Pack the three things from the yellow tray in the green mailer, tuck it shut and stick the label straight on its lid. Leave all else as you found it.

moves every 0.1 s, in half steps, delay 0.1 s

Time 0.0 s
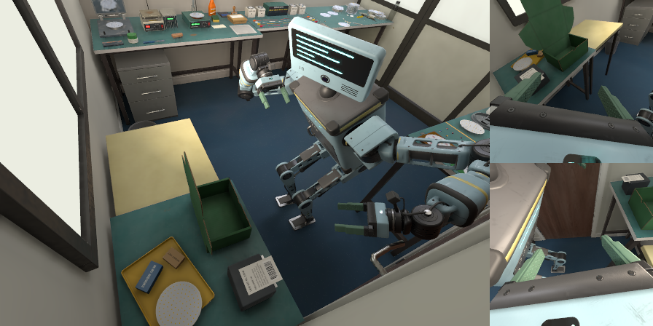C549 R552650470543551426416493446110e520685553 L586655335414543527544537582110e694611364

hold
R500494500 L500494500e507508498
R502480501e502474509 L502480501e519516492
R502464501e504454516 L502464501e523512490
R500452500499500502500e503444513 L502452501499500502500e520502489
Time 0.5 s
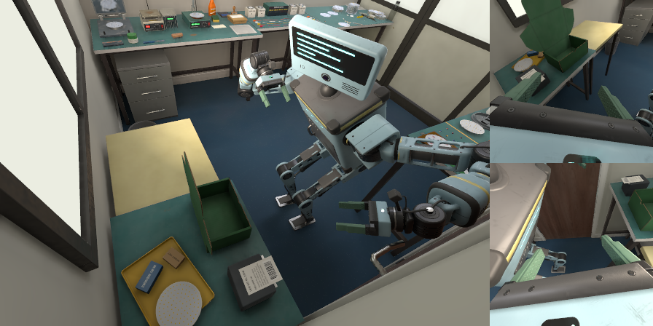C549 R553646470543551426416493446110e520680555 L586651335414543527544537582110e697613362

R500450500e502444507 L500448500e515494489
R500454500e503450505 L500452500e511488490
R500458500e504454507 L501458498e508484492
R498462499e506458508 L499464498e507484489
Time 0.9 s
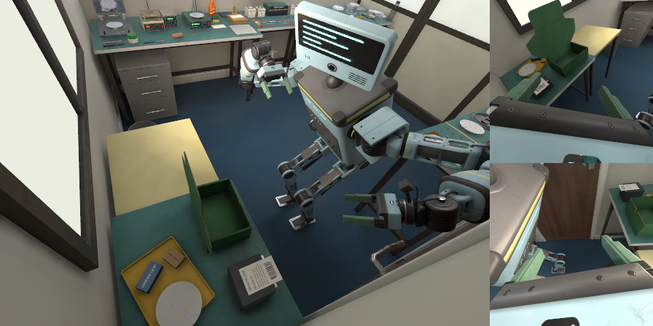C549 R553637470543552426416492446110e520671556 L586641335413542527544538582110e699612361

R498472499e512466511 L498474499501500498500e505486489
R498490499501500498500e512482511 Le504496491
hold
hold
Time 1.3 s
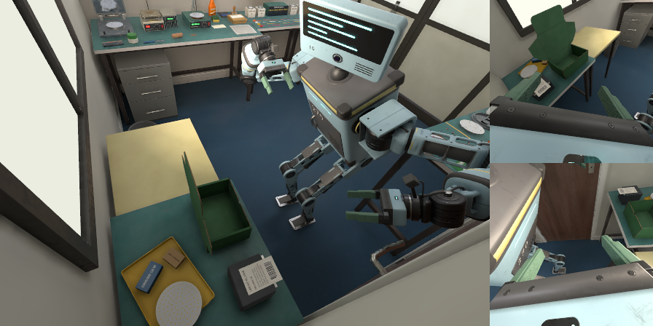C549 R552632470544551426416493446110e522664558 L586637335414543527544537582110e700609359

hold
hold
R488496499500506500460 L500498508
R474494497502514501460 L500500523501502498500
R452492496502522499460 L500500539503504497500
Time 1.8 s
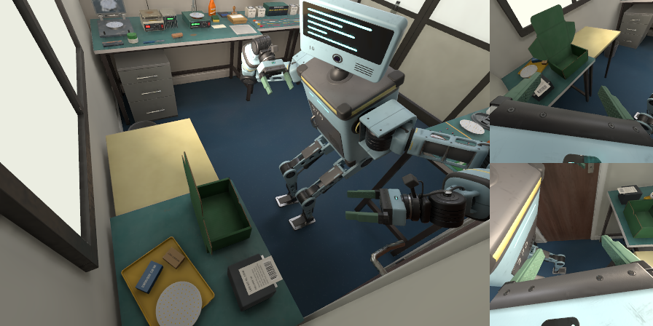C549 R552632470542551425415494447109e522664558 L586637336414543527544537582110e700609359

R435490496503530497465 L500498554503504495500
R427488495502534499500 L501498560503506495500
R425488495504536499500 L502500563503506495500
R423488494504536499500 L501500560503506495500
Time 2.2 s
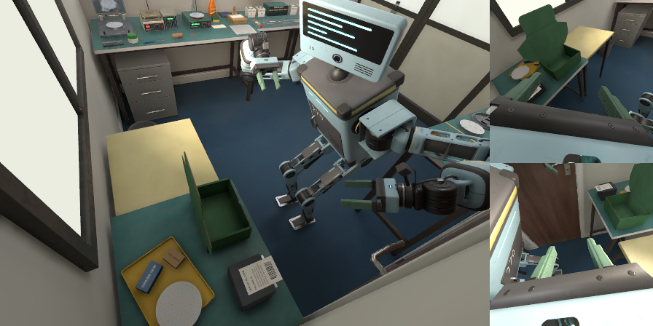C549 R539630469527553419406496465060e522660562 L586637346416545531548534581110e702607362

R422488496502536499500 L501500560503506495500
R424488497502536499500 L501498560505506495500
R424488497505536497500 L501498558505506495500
R424490497505536497500 L501500544
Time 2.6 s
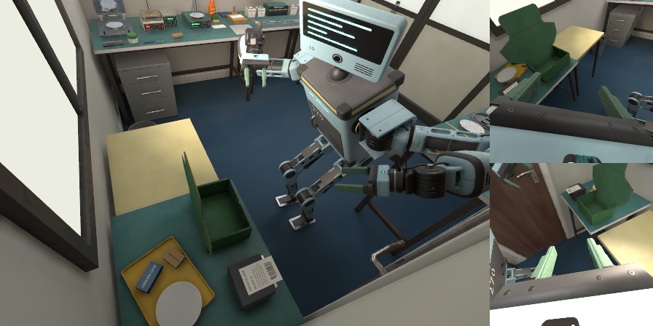C549 R523627468506554416400498491060e522656564 L586637359419547536553530580110e703604365

R424488497502536499500 L501500529501502498500
R424488499502536499500 L500500515
R424488499504536499500
R424488499504538499500 L500500500502502501500
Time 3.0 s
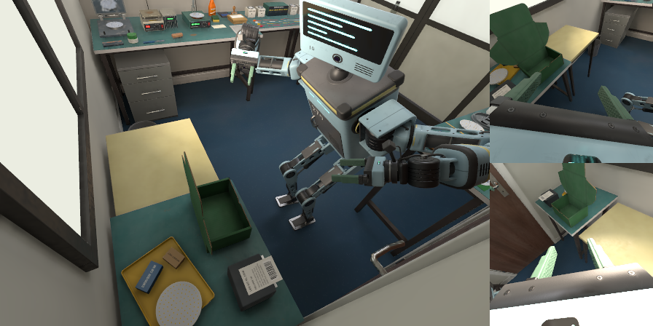C549 R506625467486557419402500518060e520651563 L586636366421548537554528579110e704603367

R426488499504536499500
R426488499502536499500 L500500500500500500500
R425488501502536499500
R427488502504536499500
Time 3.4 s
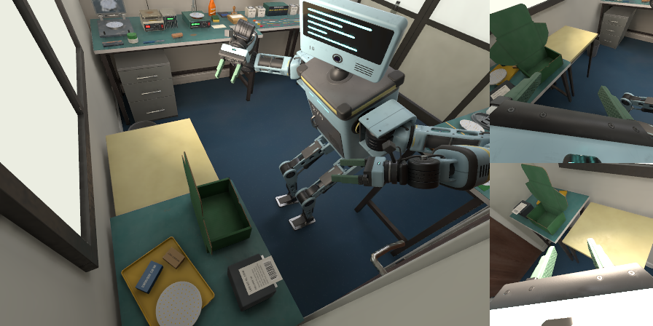C549 R490622467466559427410501543060e517646559 L586637366421548538555527579110e704603367

R427488502504536499500
R425488501504536499500
R427488502504536499500
R429488502502536499500
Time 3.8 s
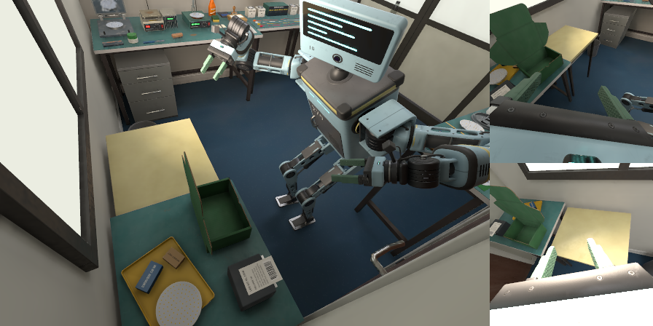C549 R474620467449562441424501566060e514640553 L586637367421548538555527579110e704603367

R433488503502534499500
R448490503502526499500
R467494502502518501500
R483498502
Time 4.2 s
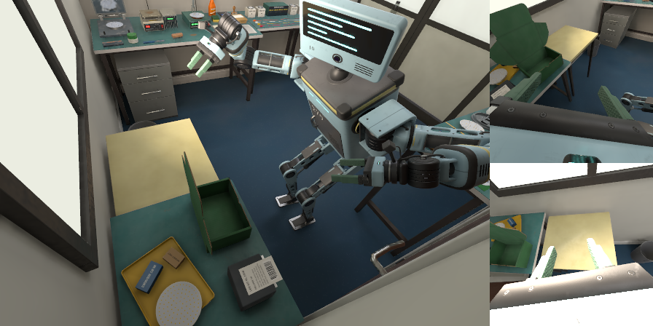C549 R460617468438564455442501581060e512635545 L586637366421548538555527579110e704603367

hold
hold
hold
B502499503
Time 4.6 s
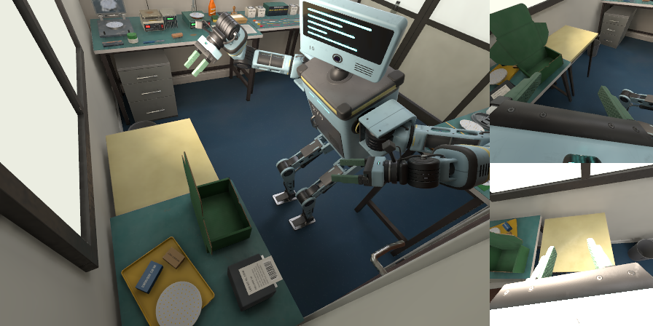C549 R457617468436564458445500584060e512634544 L586637367421548538555527579110e704603367

B507496510
B514491522
B522487534
B530483544
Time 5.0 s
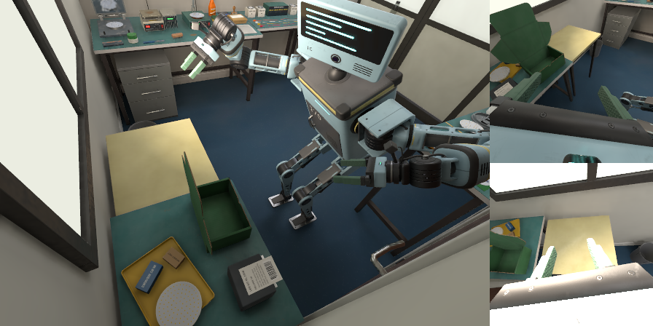C549 R454617461438564455441500581060e507634541 L587636365419548534551528581110e704603369

B537480553
B542477562
B547475569
B550474573
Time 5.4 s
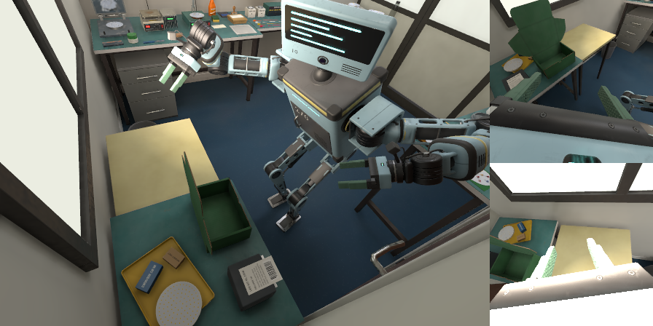C549 R438617428448564444427500568060e473634515 L588636360414548518534528590110e701603388

B552473577
B553472579
B554472578
B552473576
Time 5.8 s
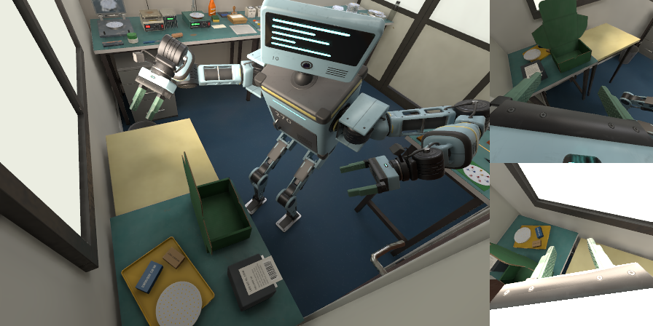C549 R430617391461564434414500551060e450634488 L590636355412548500515528595110e697603403

B550474573
B546476567
B540479560
R504498501 B534481552
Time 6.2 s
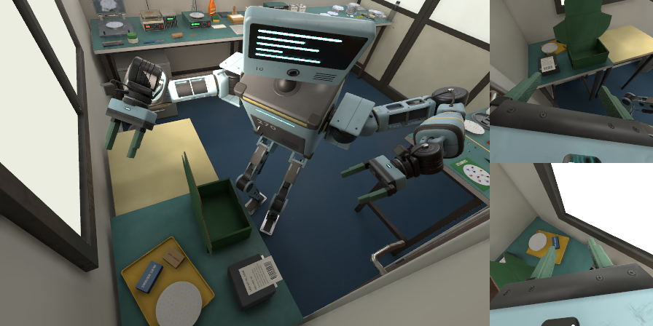C549 R429617351475564428405500532060e427634448 L593637349414548482495527596110e687603420

B528484542
B521488531
B513493520
B506497509
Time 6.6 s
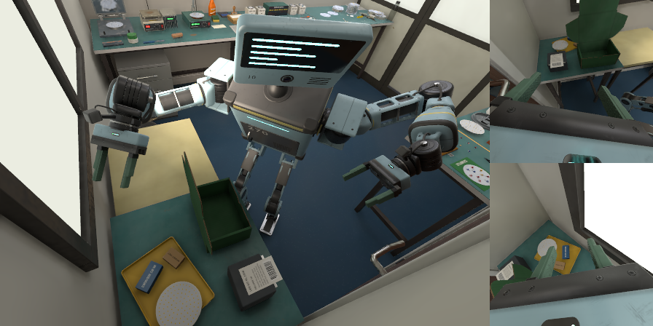C549 R432618329484564425402500521060e419634423 L595637347417548472484527595110e679603429

hold
hold
hold
hold
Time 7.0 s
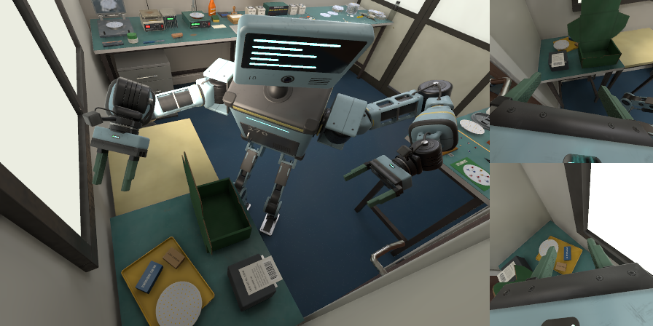C549 R433617328484564425402500520060e418634420 L596636347417548471483528595110e679603430

hold
hold
R503510497
R504526491
R508550484
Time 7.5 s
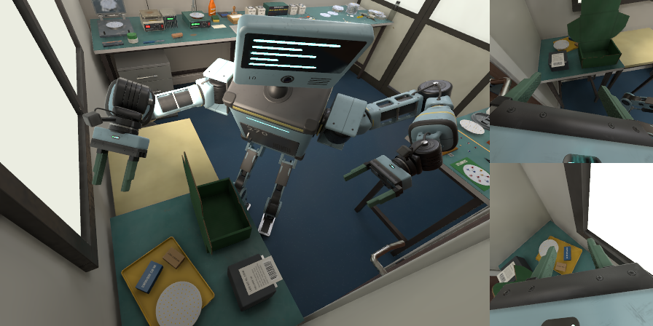C549 R433618327484564425402500520060e418635420 L596637347417548471483528595110e679603430

R510570476
R512586470
R515594467
R517598465500498500500
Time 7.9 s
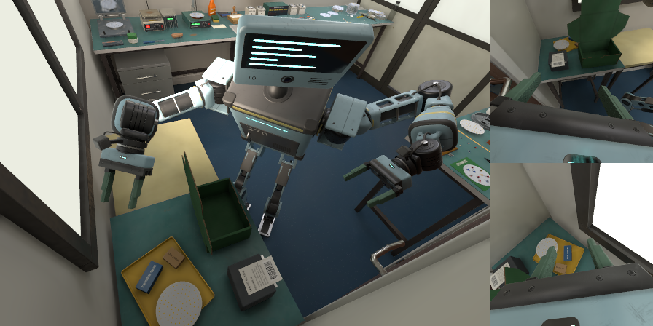C549 R435632322484564425402500520060e418642420 L596637347417548471483527595110e679603430

R517596467
R515596467
R515598467
R517598467
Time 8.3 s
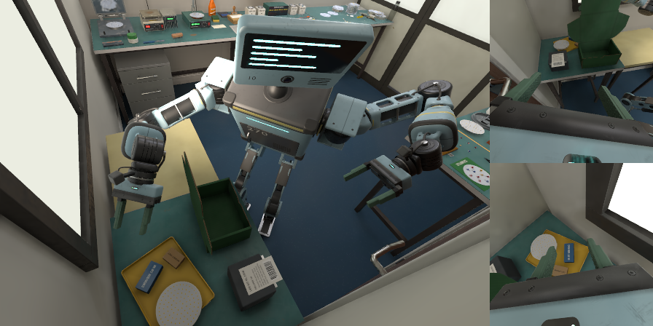C549 R438653315485564425402500520060e421653419 L596637347417548471483528595110e679603430

R517596467
R517596467
R514594469
R514590471500498500500
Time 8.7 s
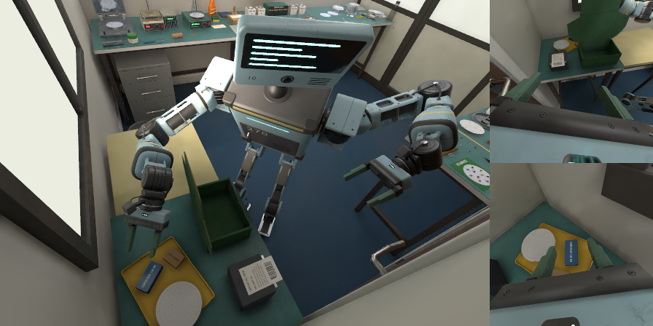C549 R442674307485564425402500520060e426663417 L596637347417548471483528595110e679603430

R513578472
R509556480
R507532489
R503514497
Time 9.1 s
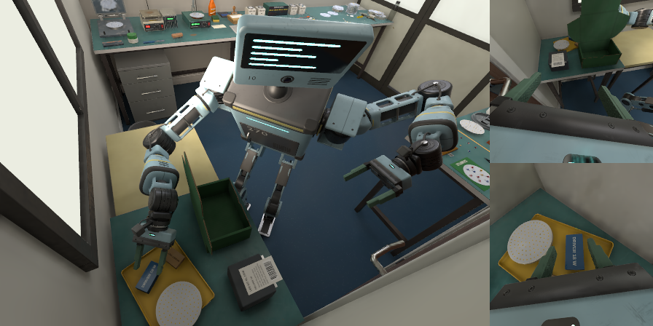C549 R445691302485565425402500519060e431670415 L596637346417548471483527595110e679603430

hold
hold
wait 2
R496510493500500500497
R493522486500502500500
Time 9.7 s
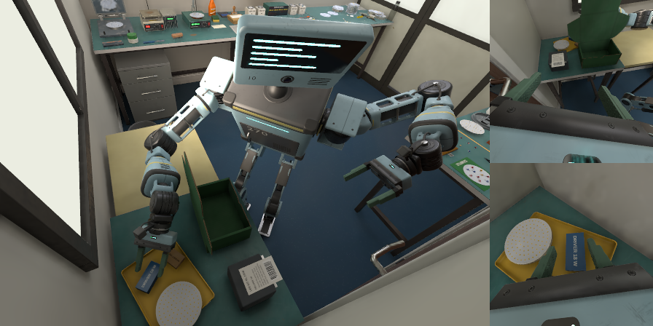C549 R445692301485564425402500519060e432670415 L596637347417548471483527595110e679603430

R495532486
R496536493
R499534498
R500528500
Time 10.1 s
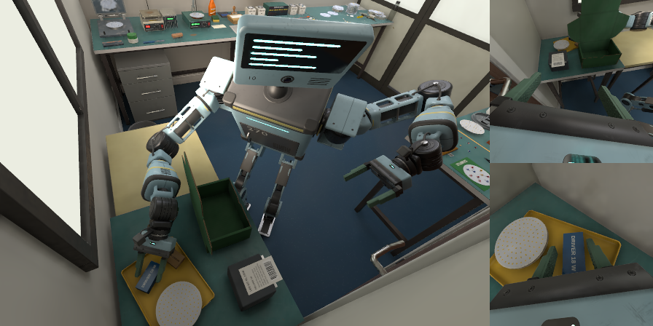C549 R444698299485565425402500520057e434672414 L596637346417548471483527595110e679603430

R500516500
hold
hold
R502500501500500500497
hold
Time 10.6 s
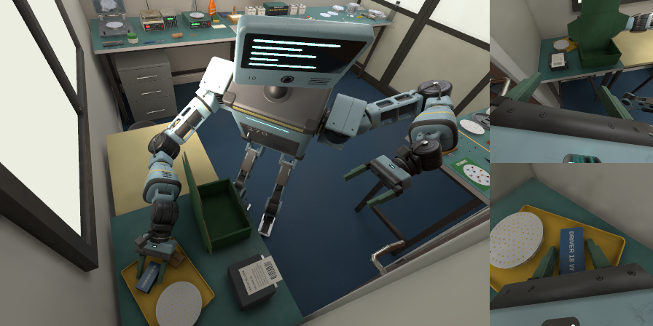C549 R444702299485564425402500520057e435674414 L596637347417548471483527595110e679603430

hold
hold
hold
hold
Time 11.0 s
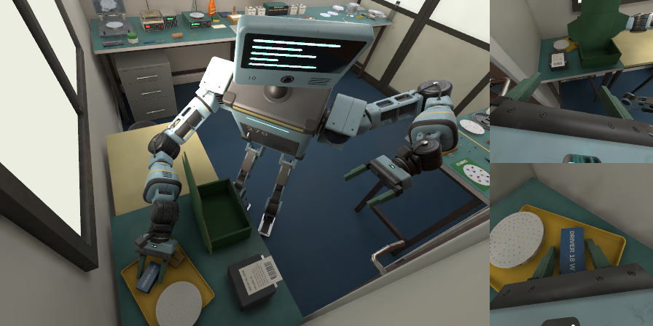C549 R444702299485564425402500520055e435674415 L596637347417548471483527595110e679603430

R498500499500500500497
hold
R500500500500500500497
hold
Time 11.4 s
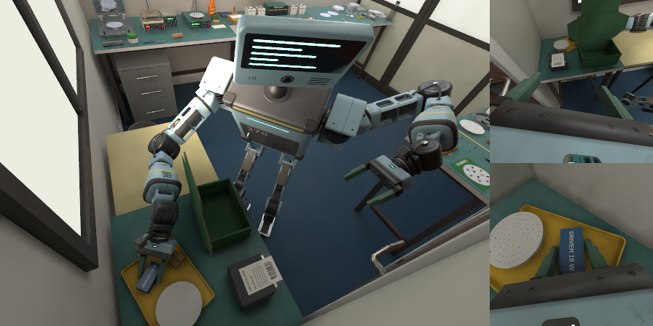C549 R444702299485564425402500520048e435674414 L596637347417548471483527595110e679603430

R500500500500500500497
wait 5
R500498500
R500488500
R500472500
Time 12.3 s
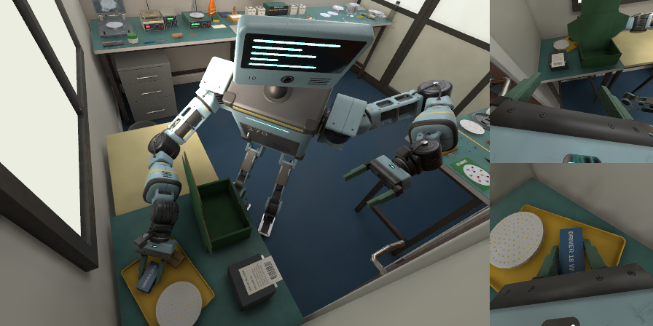C549 R444702299485565425402500520046e435674414 L596637347417548471483527595110e679603430

R499450504500496500500
R496438514500492500500
R491436529500482500500e456468526
R488442540500474500500
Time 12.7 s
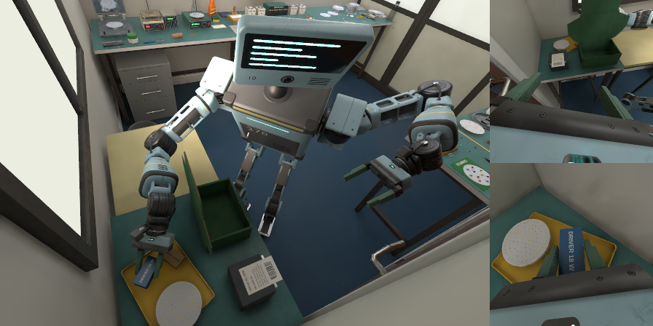C549 R443691301488564424401500516046e432670415 L596637346417548471483527595110e679603430

R488458538500474500500
R493472527500482500500
R497488512
R499496502500496500500
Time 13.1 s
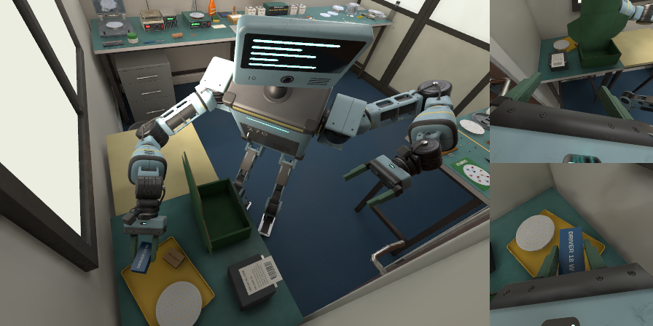C549 R441683308500564423400500500046e423665422 L596636347417548471483528595110e679603430

hold
hold
B499500499
B491499490
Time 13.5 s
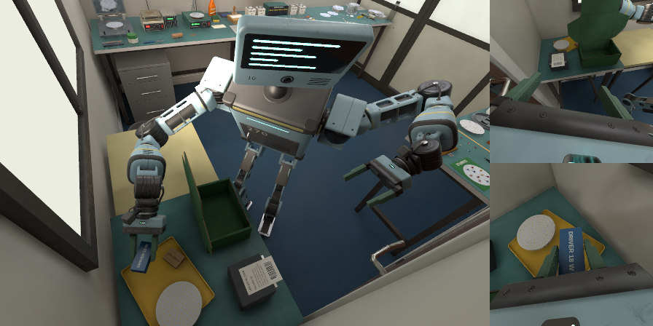C549 R441683308501564423400500499046e423665423 L596637347417548471483527595110e679603430

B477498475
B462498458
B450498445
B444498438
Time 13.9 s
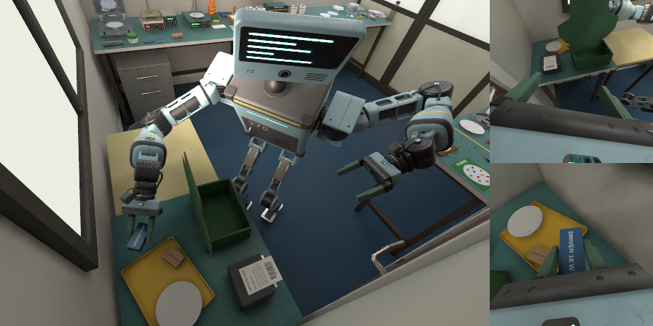C549 R432683329494564424400500508046e424665440 L589637353415548479492527596110e679603429

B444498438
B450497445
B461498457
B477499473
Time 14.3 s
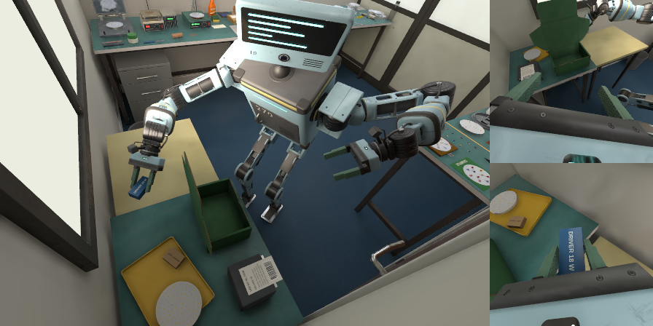C549 R421683374480564426403500525046e432665485 L580636371413548494508528596110e681603428

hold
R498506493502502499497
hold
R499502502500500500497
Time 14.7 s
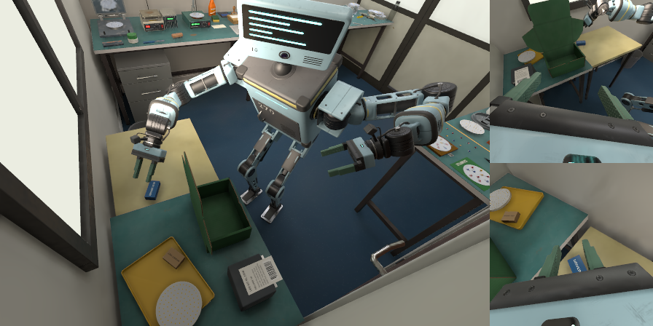C549 R419683380478565427404500529042e435665496 L578637372412548497511527596110e682603428

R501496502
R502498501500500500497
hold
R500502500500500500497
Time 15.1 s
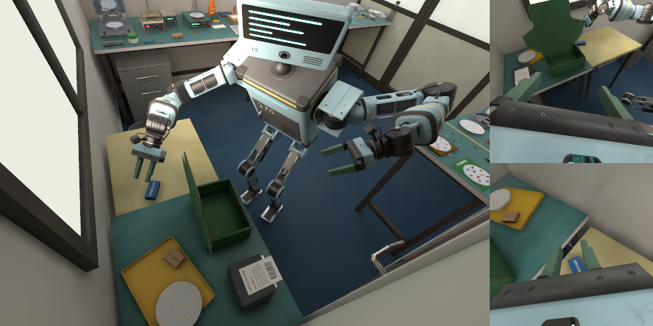C549 R419683380478564427404500529036e435665495 L578637373412548497511527595110e682603428

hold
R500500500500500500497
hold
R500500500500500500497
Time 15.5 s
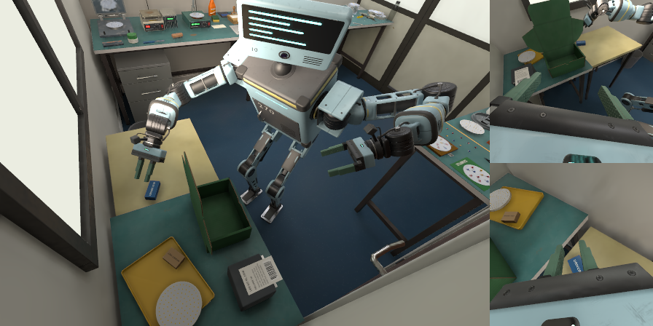C549 R419683380478564427404500529030e435665496 L578637373412548497511528595110e682603428

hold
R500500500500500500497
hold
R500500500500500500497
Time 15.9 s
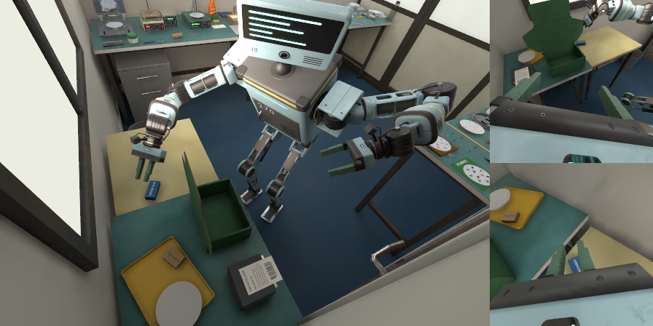C549 R419683380478564427404500529024e435665495 L578637373412548497511527595110e682603428

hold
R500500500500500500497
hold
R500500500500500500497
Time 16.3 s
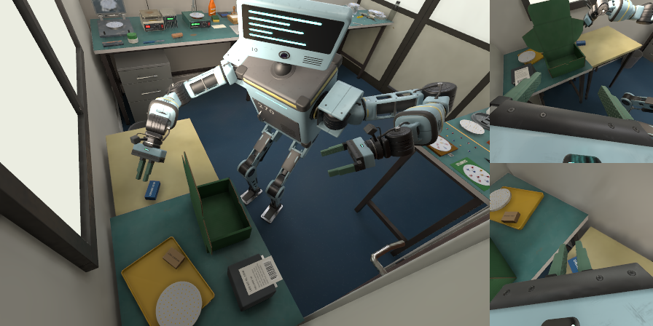C549 R419683380478564427404500529018e435665496 L578637373412548497511527595110e682603428

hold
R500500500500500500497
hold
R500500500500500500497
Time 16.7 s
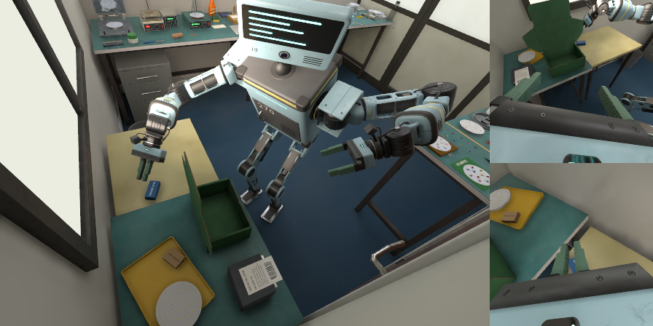C549 R419683380478564427404500529012e435665496 L578637373412548497511527595110e682603428

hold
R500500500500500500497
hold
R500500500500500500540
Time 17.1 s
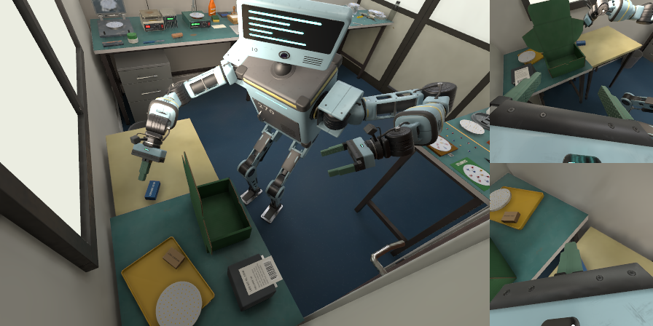C549 R419683380478564427404500529000e435665496 L578637373412548497511527595110e682603428

R501506504500494500540
R504516509500488500540
R508532517500478500540
R512546524500468500528
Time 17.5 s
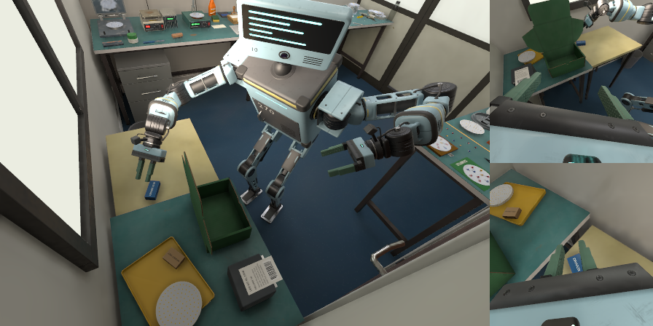C549 R420685382483564425403500522035e435665497 L578637373412548497511527595110e682603428

R510558532500470500500
R510566534501478498500
R508556525501488498500
R504540516500494500500
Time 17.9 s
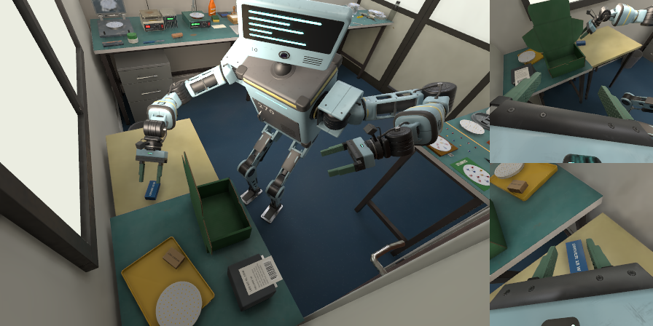C549 R422698388497565424400500504056e435669505 L578637373412548497511527595110e682603428

R502520507
hold
hold
R498510493500500500497
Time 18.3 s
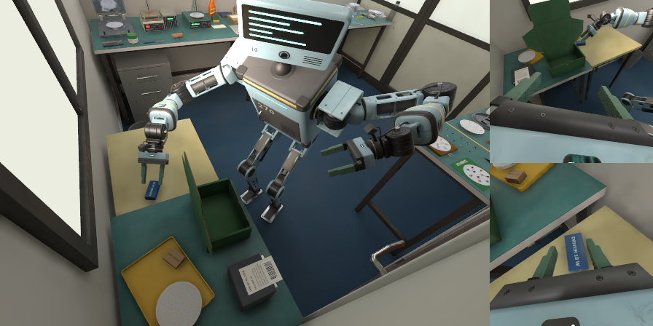C549 R423702389498564423400500502056e435671507 L578637373412548497511528595110e682603428

R495524486
R495536486500502500500
R496538491
R499536496
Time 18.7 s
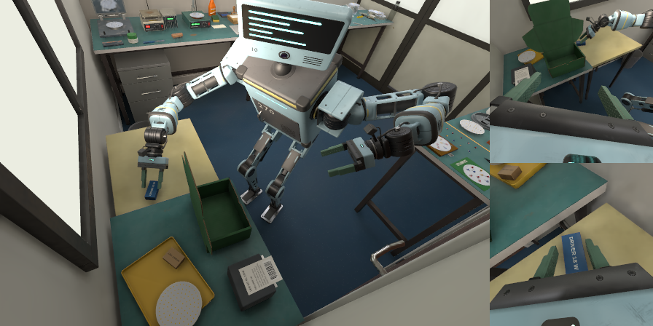C549 R422707387498564424400500503053e436673505 L578637373412548497511527595110e682603428

R500530500
R499518502500500500497
R500506500
hold
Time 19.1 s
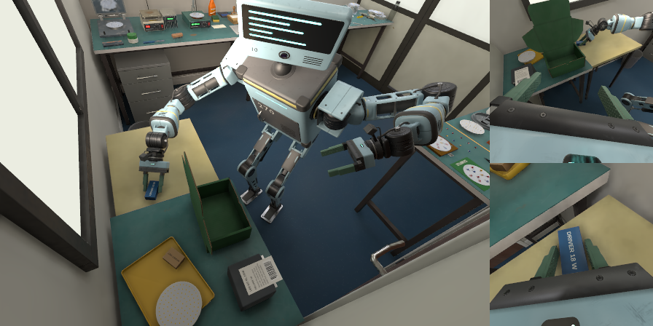C549 R422712387498564423400500503050e438675504 L578637373412548497511527595110e682603428

R500500500500500500497
hold
R500500500500500500497
hold
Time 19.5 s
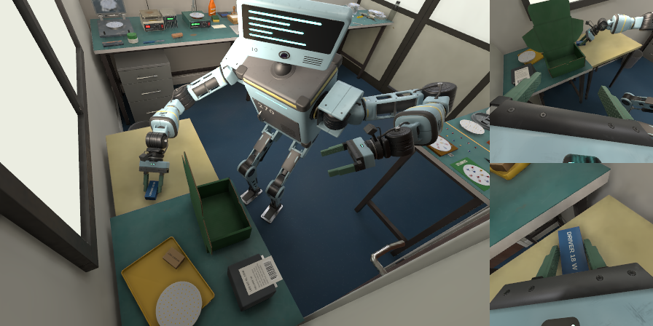C549 R422712387498564423400500503044e438675504 L578637373412548497511527595110e682603428

R500500500500500500497
hold
R500500500500500500497
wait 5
R500498500
R500488500
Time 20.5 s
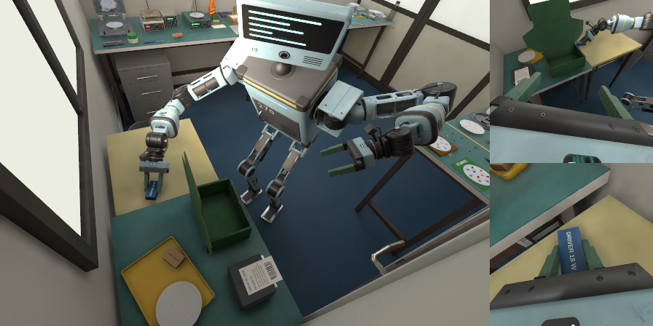C549 R422712387498564423400500503042e438675504 L578637373412548497511527595110e682603428

R500472500
R498452499
R502436501
R516432508500498500500
